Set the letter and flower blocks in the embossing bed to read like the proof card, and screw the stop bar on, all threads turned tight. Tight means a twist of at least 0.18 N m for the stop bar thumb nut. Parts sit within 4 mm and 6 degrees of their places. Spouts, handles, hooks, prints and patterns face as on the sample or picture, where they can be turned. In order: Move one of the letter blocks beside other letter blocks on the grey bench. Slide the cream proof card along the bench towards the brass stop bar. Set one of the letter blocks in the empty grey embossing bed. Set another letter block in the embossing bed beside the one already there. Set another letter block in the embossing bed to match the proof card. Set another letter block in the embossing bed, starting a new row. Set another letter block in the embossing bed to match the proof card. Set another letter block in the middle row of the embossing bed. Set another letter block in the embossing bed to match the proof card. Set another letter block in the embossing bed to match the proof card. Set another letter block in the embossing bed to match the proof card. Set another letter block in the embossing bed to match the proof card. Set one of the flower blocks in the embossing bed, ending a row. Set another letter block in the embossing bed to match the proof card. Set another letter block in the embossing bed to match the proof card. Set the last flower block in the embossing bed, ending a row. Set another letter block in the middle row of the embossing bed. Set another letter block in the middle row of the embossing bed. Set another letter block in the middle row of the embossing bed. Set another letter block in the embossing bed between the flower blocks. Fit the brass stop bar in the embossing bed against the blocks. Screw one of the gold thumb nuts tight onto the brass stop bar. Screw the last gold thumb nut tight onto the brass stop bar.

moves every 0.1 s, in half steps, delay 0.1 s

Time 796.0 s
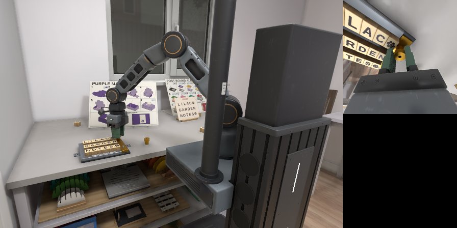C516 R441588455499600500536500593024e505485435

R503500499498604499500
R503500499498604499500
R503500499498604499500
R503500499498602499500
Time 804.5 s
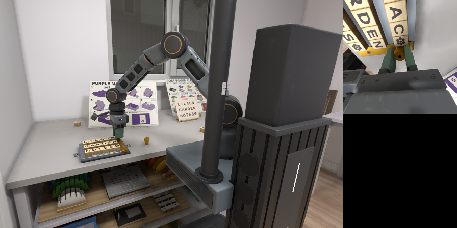C516 R441588455500600501451500587024e504485435

R500500500500518500500
R500500500500516500500
hold
hold
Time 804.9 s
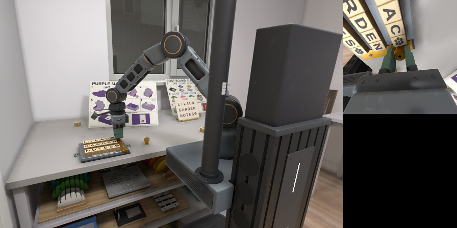C516 R441588455500600501461500592024e504485435

R500500500500510500500
R500500500500518500500
R500500500500522500500
R500500500500520500500
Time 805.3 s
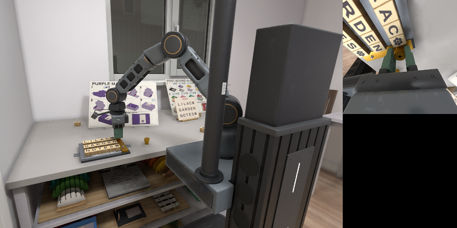C516 R441588455500600501469500595024e504485435

R500500500500512500500
hold
hold
R500500500500510500500
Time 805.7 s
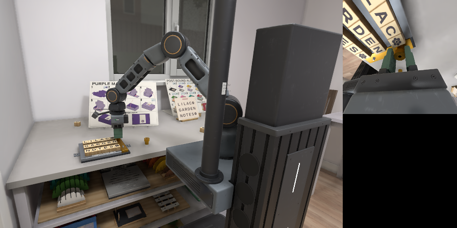C516 R441588455500600501476500597024e504485435

R500500500500518500500
R500500500500522500500
R500500500500520500500
R500500500500514500500
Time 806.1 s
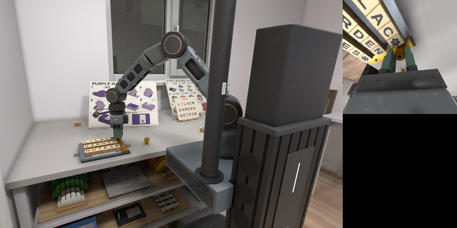C516 R441588455500600501488500599024e504485435

hold
hold
R500500500500502500510
hold
hold
